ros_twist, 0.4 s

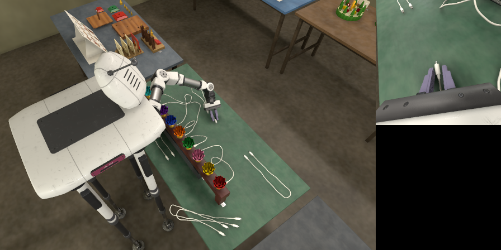R 722 34 816, -21 -68 -70, -95 30 0, 20. Base. Camera -10 -723 2248, 32 47 -82, 81 -58 -2

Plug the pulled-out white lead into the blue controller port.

twist: {linear: {x: -0.001, y: -0.001, z: 0.006}, angular: {x: 0.00, y: 0.00, z: 0.00}}
gripper: {position: 0.000}
cmd_vel: {linear: {x: 0.000, y: 0.000}, angular: {z: 0.000}}
